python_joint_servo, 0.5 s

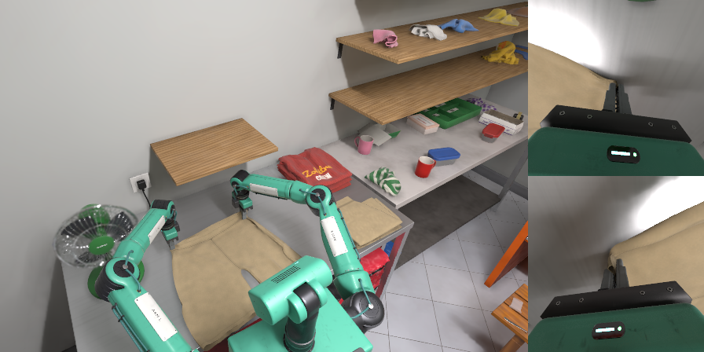R joints 110 17 -122 58 -59 82 -61, 753 -170 881, -4 -1 -100, -100 -6 4, 3. L joints 113 20 -124 66 -59 79 -51, 731 174 885, -2 0 -100, 100 6 -2, 3. Torso joints 463. Base. Camera -265 282 1974, 69 -38 -61, -48 -88 1
right.servo_j([1.919, 0.299, -2.122, 1.008, -1.036, 1.431, -1.065])
right.gripper.move(0.003)
left.servo_j([1.977, 0.351, -2.159, 1.144, -1.022, 1.376, -0.896])
left.gripper.move(0.003)
torso.move(0.463)
base.move(0.000, 0.000, 0.000)

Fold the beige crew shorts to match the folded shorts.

right.servo_j([1.897, 0.274, -2.117, 0.947, -1.049, 1.417, -1.090])
right.gripper.move(0.000)
left.servo_j([1.954, 0.332, -2.156, 1.085, -1.034, 1.372, -0.924])
left.gripper.move(0.001)
